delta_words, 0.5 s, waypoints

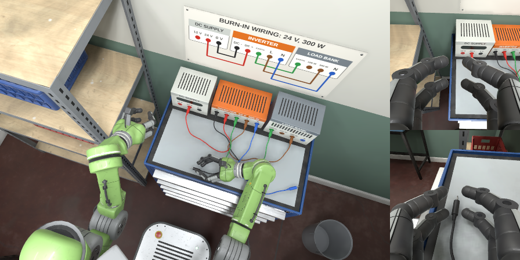R 35 1093 253, -88 45 15, 16 -1 99, 18, tips 18 -17 147, 18 17 146, -18 17 147, -18 -17 147. L -162 826 363, 24 64 73, 95 0 -31, 18, tips 18 17 146, 18 -17 146, -18 -17 146, -18 17 146. Base. Camera 1141, 1 93 36, 100 -1 0

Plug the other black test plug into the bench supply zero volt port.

R left 13 down 15 away 4 cw 9 tipleft 1 open 1i500501500m500500500r500500500 L right 0 close 1t500500500i500499500m500500500r500500500 B500500500
